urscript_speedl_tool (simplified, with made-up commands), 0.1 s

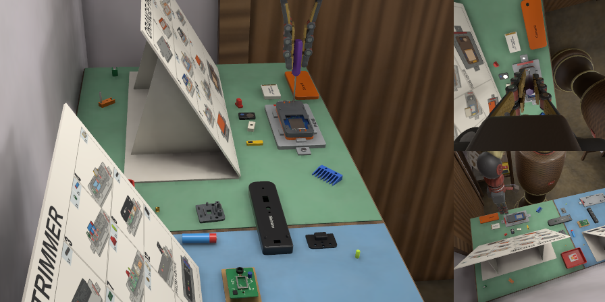R 142 496 1128, 1 100 0, 100 -1 -7, 14. Base. Camera 1418, 1 53 85, 100 -2 0

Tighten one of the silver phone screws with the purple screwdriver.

speedl(in_tool([-0.005, 0.008, 0.000, 0.00, -0.01, 2.08]), a=5)
rq_move(245)
set_base([0.000, 0.000, 0.00])
